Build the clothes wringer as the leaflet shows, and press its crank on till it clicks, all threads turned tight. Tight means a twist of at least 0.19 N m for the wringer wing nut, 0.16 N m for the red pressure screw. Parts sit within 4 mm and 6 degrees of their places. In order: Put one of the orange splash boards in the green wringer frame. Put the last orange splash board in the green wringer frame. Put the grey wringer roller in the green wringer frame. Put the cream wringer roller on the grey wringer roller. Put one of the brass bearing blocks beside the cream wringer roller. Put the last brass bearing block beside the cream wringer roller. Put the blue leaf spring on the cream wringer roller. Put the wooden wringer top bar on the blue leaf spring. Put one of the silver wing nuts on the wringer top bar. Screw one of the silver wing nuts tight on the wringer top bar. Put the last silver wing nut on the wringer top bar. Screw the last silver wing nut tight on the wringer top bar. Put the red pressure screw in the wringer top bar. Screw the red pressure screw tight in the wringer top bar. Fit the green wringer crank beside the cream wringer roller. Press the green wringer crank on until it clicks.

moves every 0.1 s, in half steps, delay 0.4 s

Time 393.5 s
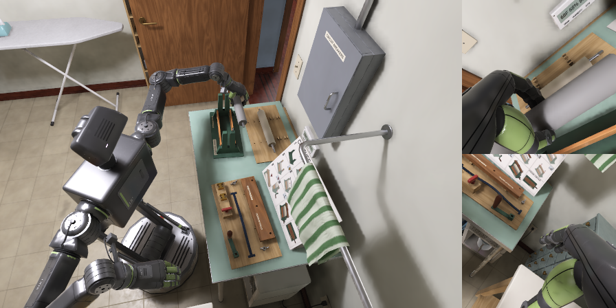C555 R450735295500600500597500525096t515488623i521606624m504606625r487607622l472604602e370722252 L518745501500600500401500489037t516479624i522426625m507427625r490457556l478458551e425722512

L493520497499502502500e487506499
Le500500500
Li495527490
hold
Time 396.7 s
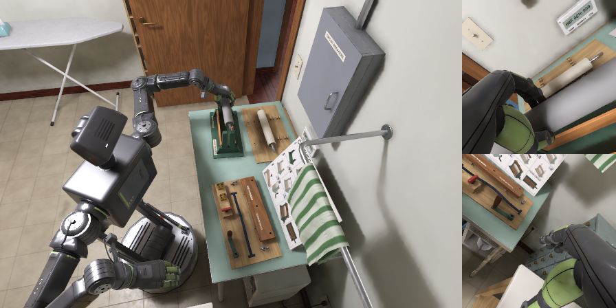C555 R450734295500600500597500525096t515488623i521606624m504606625r487607622l472604602e370722252 L505749500517598501403517486037t514479624i525428625m508427626r490457556l478458551e401729510

L499500497502498496500
L498498499502498494500
L498498499
L496498498500498496500t509446471
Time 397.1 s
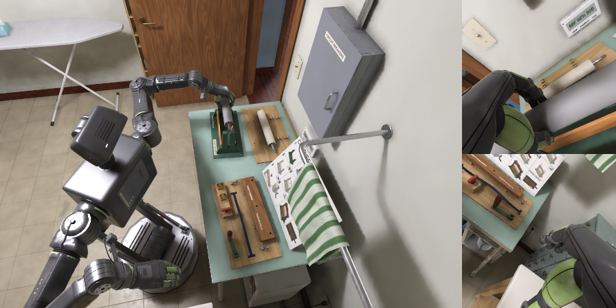C555 R450734295500600500597500525096t515488623i521606624m504606625r487607622l472604602e370722252 L505749500520598501403520484037t514479624i525428625m509427626r490457556l478458551e400730509

L499500497500498496500
L499500497500500496500
L499498497500500496500
L498498499500498496500
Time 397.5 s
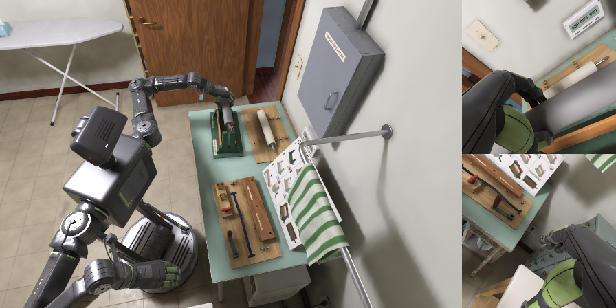C555 R450734295500600500597500525096t515488623i521606624m504606625r487607622l472604602e370722252 L505749500523597502404523483037t514479624i525428625m509427626r490457556l478458551e398730509

L498498499500498496500
L498500499502498496500t510446471
L498500499502498496500
L499498497500498496500
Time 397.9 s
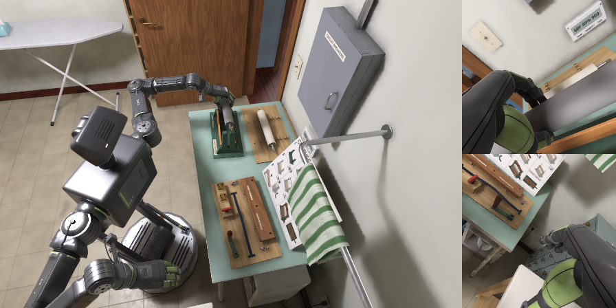C555 R450734295500600500597500525096t515488623i521606624m504606625r487607622l472604602e370722252 L505749500527596502405527482037t514479624i525428625m509427626r490457556l478458551e397731508

L499498497500498496500
L499498497500500496500
L498500499500500496500
L498500499500498496500
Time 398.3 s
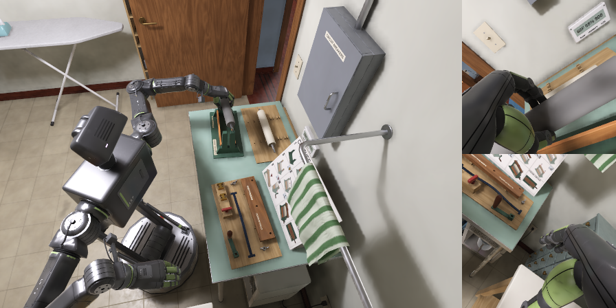C555 R450734295500600500597500525096t515488623i521606624m504606625r487607622l472604602e370722252 L505750500529596502406529481037t516479625i525427625m509427626r490457556l478458551e395732508

L498500499500498496500
L499498497502498496500
L497500497502498496500
L497500497500498496500
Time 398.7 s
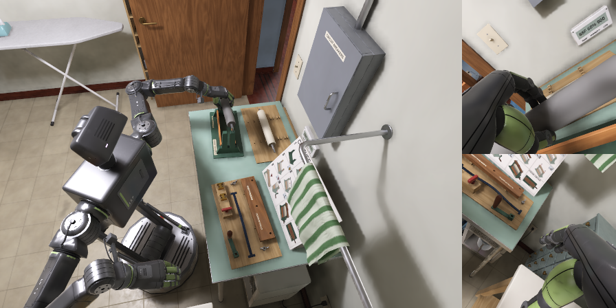C555 R450734295500600500597500525096t515488623i521606624m504606625r487607622l472604602e370722252 L505750500532595502407532480037t516479625i525427625m509427626r490457556l478458551e394733507

L498500499500498496500
L498498499501498494500
L498500499
L499500497500500496500
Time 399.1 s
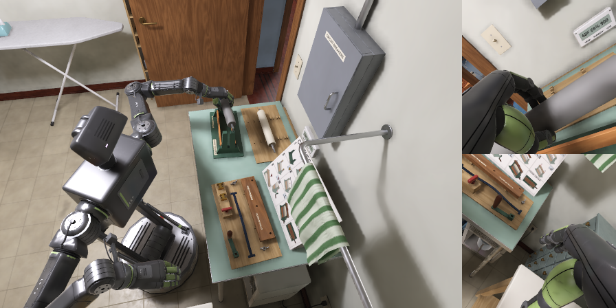C555 R450734295500600500597500525096t515488623i521606624m504606625r487607622l472604602e370722252 L505750500535594503409535479037t516479625i525427625m509427626r490457556l478458551e393734506

L499500497500498496500
L498502499502498496500
L498502499502498496500
L499502497500498496500
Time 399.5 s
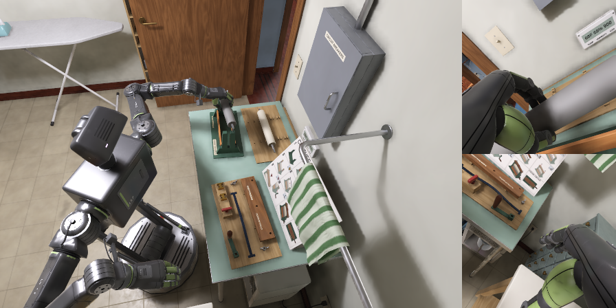C555 R450734295500600500597500525096t515488623i521606624m504606625r487607622l472604602e370722252 L505751500538592503410538477037t516480625i525427625m509427626r490457556l478458551e391736506

L499512497
L498526499501500498500
L498528499501500498500e494518493
hold
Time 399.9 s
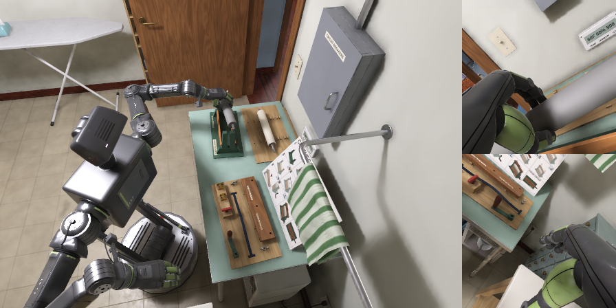C555 R450734295500600500597500525096t515488623i521606624m504606625r487607622l472604602e370722252 L505751500541591504412541477037t516480625i525427625m509427626r490457556l478458551e390737505

hold
Lt508447471i495530489m496528487
hold
hold
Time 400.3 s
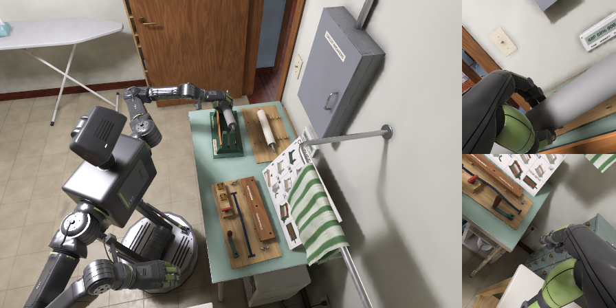C555 R449734294500600500597500525096t515488623i521606624m504606625r487607622l472604602e370722252 L505754500544590505413544476037t517479624i525426625m509426626r490457556l478458551e389740504

L500516504499500506500
L500516504499500508500
hold
L500516504499498508500
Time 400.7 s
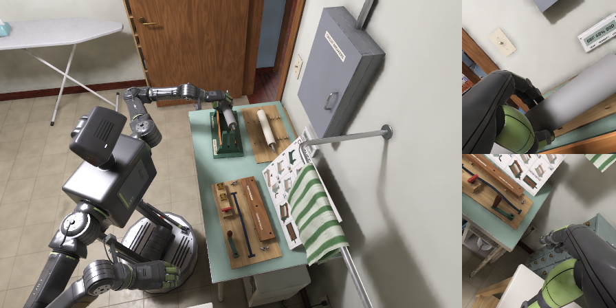C555 R449735294500600500597500525096t515488623i521606624m504606625r487607622l472604602e370722252 L505754499544590505413544477037t515478624i521426625m504426625r490457556l478458551e389741504

L501514503499500508500
L499514502499500506500t508448472i500531490m502528488
L500500500501500503500t504447472m503525490
L498494499500500504500t498447472m503522491
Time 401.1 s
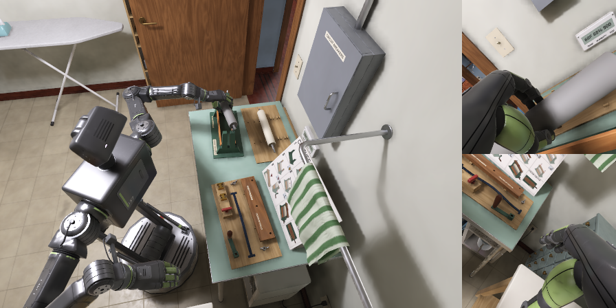C555 R449735294500600500597500525096t515488623i521606624m504606625r487607622l472604602e370722252 L505754500542590504412542478037t516478624i520426625m503426625r490457556l478458551e389739504

L499494497500502504500
L500498500500502504500t497447472
L500498500500502504500
L500496500501502503500t498447472m499524489
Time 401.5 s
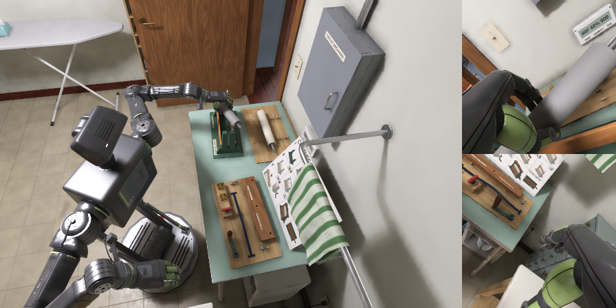C555 R450734295500600500597500525096t515488623i521606624m504606625r487607622l472604602e370722252 L505757500538592504410538479036t525479624i520426625m504430625r490457556l478458551e390738505

L501496498501502503500
L501496498501502503500
L501496498502502505500t497447472
L498498499502504505500
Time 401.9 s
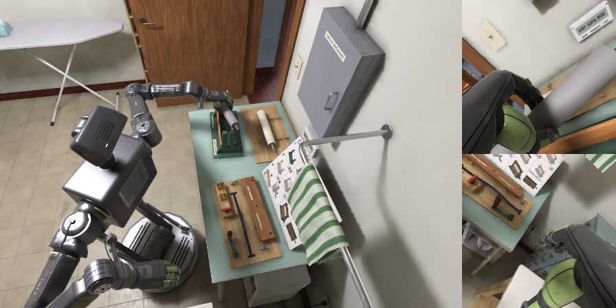C555 R450734295500600500597500525096t515488623i521606624m504606625r487607622l472604602e370722252 L505757501535594504408535480036t522479624i521426625m506429626r490457556l478458551e391736506

L498498499
L500496500501502503500
L502496501501502503500t496447472i500530490m501525488
L503498499500504504500
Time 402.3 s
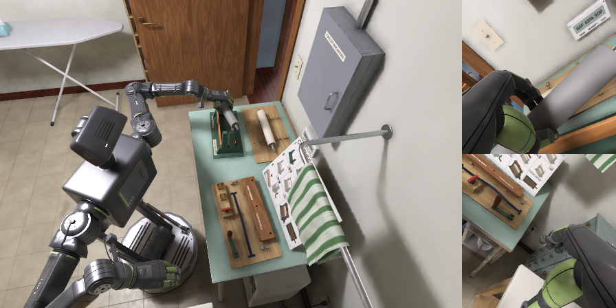C555 R449734295500600500597500525096t515488623i521606624m504606625r487607622l472604602e370722252 L505756500532595504407532482036t521479624i521426625m504429626r490457556l478458551e393735506

L501498498500504504500
L501496498503504503500t494447472m499524489
L503496499503506503500
hold
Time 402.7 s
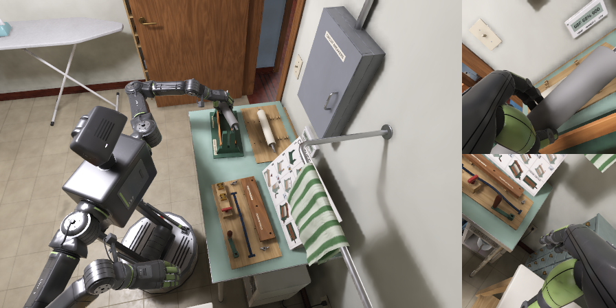C555 R449734295500600500597500525096t515488623i521606624m504606625r487607622l472604602e370722252 L505756501530595504406530482037t521479624i522426625m506429626r490457556l478458551e393733507

L503496499501506503500
L502496501503506503500
L502498501503506503500
L503498499503506503500
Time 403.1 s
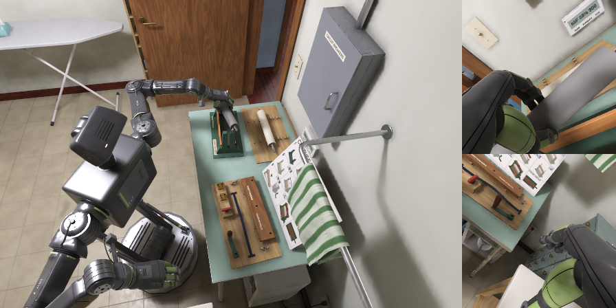C555 R449734294500600500597500525096t515488623i521606624m504606625r487607622l472604602e370722252 L505756501526596504405527484037t520479624i523426625m505429626r490457556l478458551e395732507

L503496499501506503500
L504496500501506503500
L504496500503506503500
L503496499503506503500
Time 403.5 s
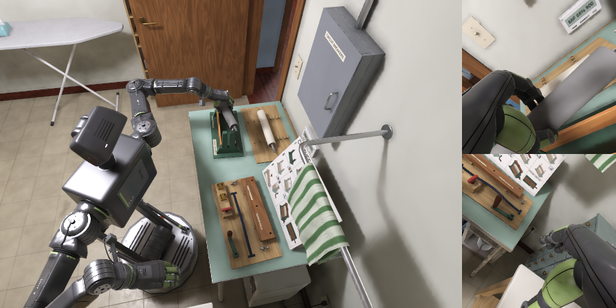C555 R449734294500600500597500525096t515488623i521606624m504606625r487607622l472604602e370722252 L504756501524597504404524485037t520479624i522426625m505429626r490457556l478458551e396731508

L503496499503506503500
L503498499503508503500
L502498501501508503500
L502498501500506504500
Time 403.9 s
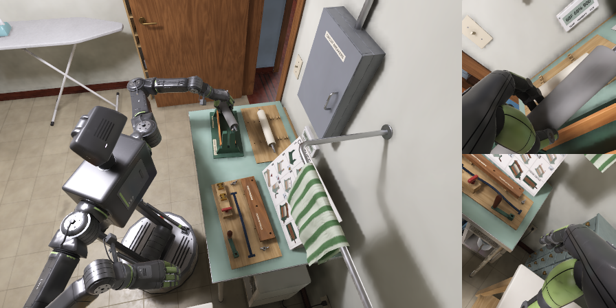C555 R449734294500600500597500525096t515488623i521606624m504606625r487607622l472604602e370722252 L505756501521598504403521486037t521479624i522426625m505429626r490457556l478458551e397730508

L498498499502506505500
L497498497502506505500
L495498496502506505500
Lt494448472m501525488
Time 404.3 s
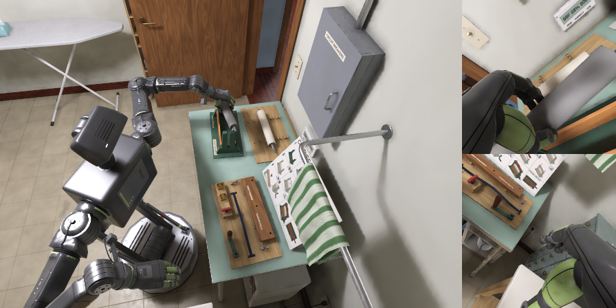C555 R450734295500600500597500525096t515488623i521606624m504606625r487607622l472604602e370722252 L505756501519598504403519488037t520479624i522426626m505428626r490457556l478458551e398729509

L497498497500508504500
hold
L495498496501506503500
hold
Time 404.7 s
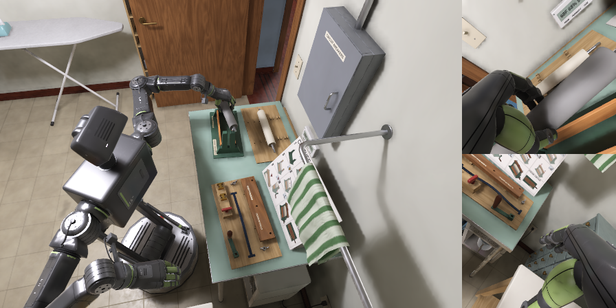C555 R450735295500600500597500525096t515488623i521606624m504606625r487607622l472604602e370722252 L505756501515599505402516489037t519479624i522425626m505428626r490457556l478458551e400728509

hold
L493500495501508498500
hold
L494498493501510498500
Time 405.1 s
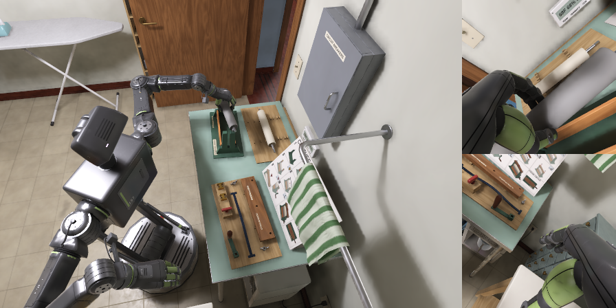C555 R450735295500600500597500525096t515488623i521606624m504606625r487607622l472604602e370722252 L506756502514599505402514490037t519479624i523425626m507428626r490457556l478458551e401727509

L494498493501510498500e496512498
L494500493501510498500
L492500494501510498500
L492498492501510498500
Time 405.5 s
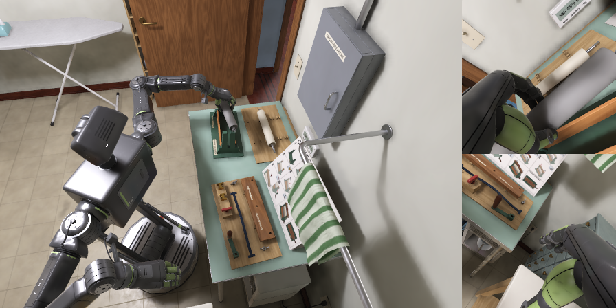C555 R450735295500600500597500525096t515488623i521606624m504606625r487607622l472604602e370722252 L505756502515599505402516491037t520479624i523425626m507428626r490457556l478458551e400728509

L492498492501510498500
L494500493501510498500
L494500493501510498500
L492500492501512498500
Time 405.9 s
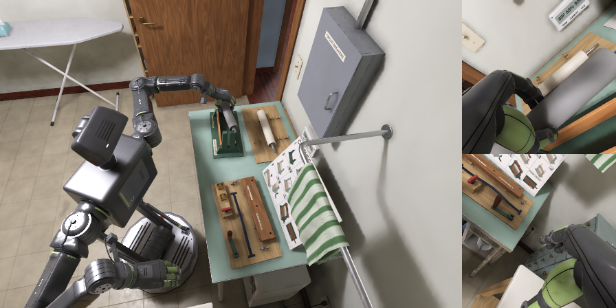C555 R450734295500600500597500525096t515488623i521606624m504606625r487607622l472604602e370722252 L505756502518598505402518493037t520478624i523425626m507428626r490457556l478458551e399729509

L492498492501512498500
L492498492501512498500
L492500492501510498500
L492500492501510498500
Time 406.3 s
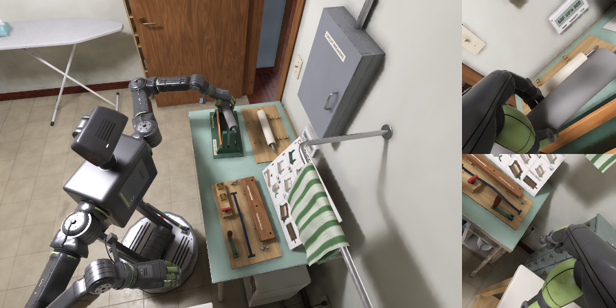C555 R450734295500600500597500525096t515488623i521606624m504606625r487607622l472604602e370722252 L506756502520598505402520495037t521478624i522425626m507428625r490457556l478458551e398730509

L492500492501512498500
L492500492501512498500
L492500492501512498500
L492500492501512498500
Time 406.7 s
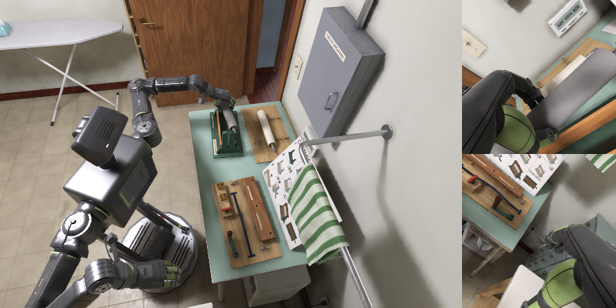C555 R450735295500600500597500525096t515488623i521606624m504606625r487607622l472604602e370722252 L505756502522597505403522497037t521478624i522425626m507428625r490457556l478458551e397731508

L492500492501512498500
L492500492501512498500
hold
L492500492500512500500m499523490
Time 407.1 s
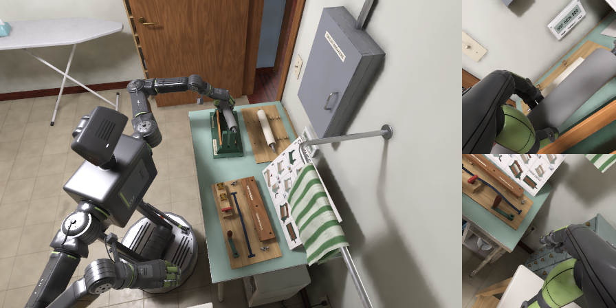C555 R450735295500600500597500525096t515488623i521606624m504606625r487607622l472604602e370722252 L505756502525597504403525499036t522478624i522425626m506429625r490457556l478458551e396732508

L492500492501512498500
L492500492501512498500
L492500492503512499500
L492500492503512499500t491448472i500532489m501524489
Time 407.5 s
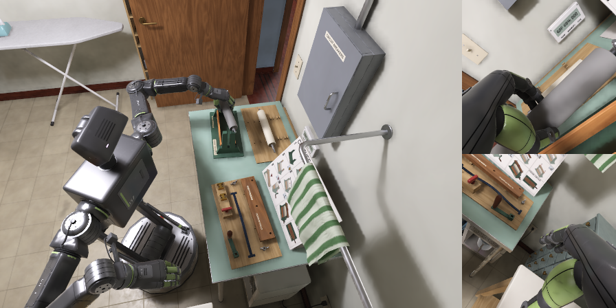C555 R450735295500600500597500525096t515488623i521606624m504606625r487607622l472604602e370722252 L505756502527596504404527501036t523478624i522425626m506429625r490457556l478458551e395733507

L492500492501512498500
L492500492501512498500
L493502491500514500500i498531490m499522491
L492502488502514501500
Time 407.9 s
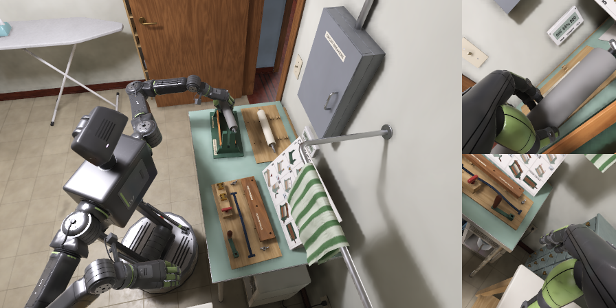C555 R450735295500600500597500525096t515488623i521606624m504606625r487607622l472604602e370722252 L505756502530595504405530504036t523478624i521424626m505429625r490457556l478458551e394734507

L492500488503514499500
L492500488501514498500
hold
L492502488502512501500
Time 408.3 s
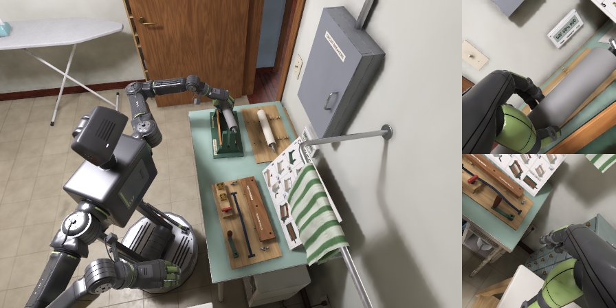C555 R450734295500600500597500525096t515488623i521606624m504606625r487607622l472604602e370722252 L505756502532595503405532506036t525478624i524424626m507429625r490457556l478458551e393735506

hold
hold
hold
L495498487501506503500
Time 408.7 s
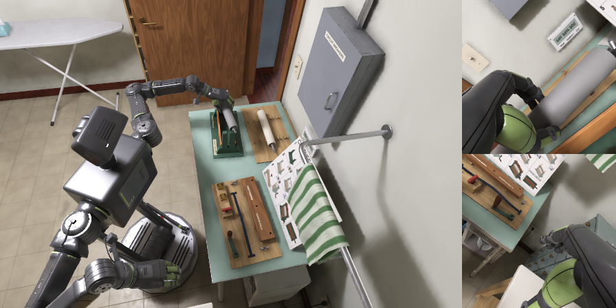C555 R450734295500600500597500525096t515488623i521606624m504606625r487607622l472604602e370722252 L505756502534594502406534507036t526478624i524424626m507429625r490457556l478458551e392736506

L495496487501500503500
L495496487501498503500
L497498488501496503500
L498498488501496503500
L498494488501496503500
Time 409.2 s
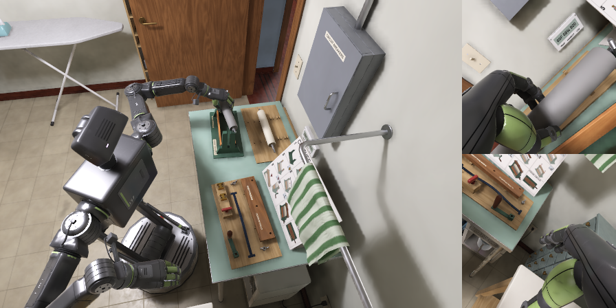C555 R450734295500600500597500525096t515488623i521606624m504606625r487607622l472604602e370722252 L505756502535594503406534506036t525478624i524424626m507429625r490457556l478458551e392736506

L498488490500496504500
L496482490499498506500
L497476492499502508500t493449473i496530490m498525490
L496472494498506510500
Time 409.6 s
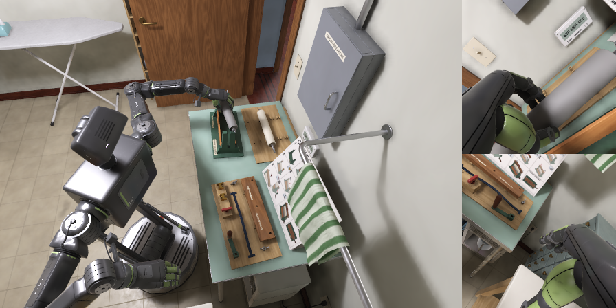C555 R450734295500600500597500525096t515488623i521606624m504606625r487607622l472604602e370722252 L505756502534594506406534498037t523478624i525425626m507428625r490457556l478458551e392734506

L497470497498506510500e518488508
L497470497498504510500e525494508
L497476497497504512500e525490508
L496482498496504514500e523482508
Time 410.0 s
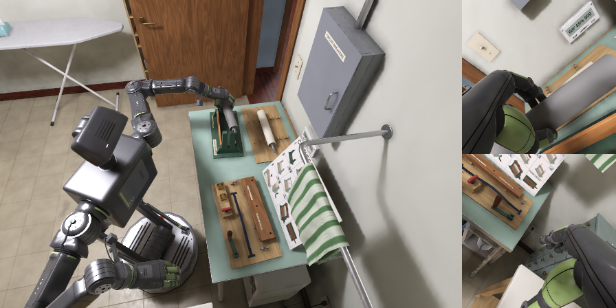C555 R450735295500600500597500525096t515488623i521606624m504606625r487607622l472604602e370722252 L505752501530595507405531492037t519478624i525425626m508427625r490457556l478458551e394732507

L496486498496504514500e521480507
L496490498496502514500e525488507
L496492498496502516500e527490507
L496492498496504516500
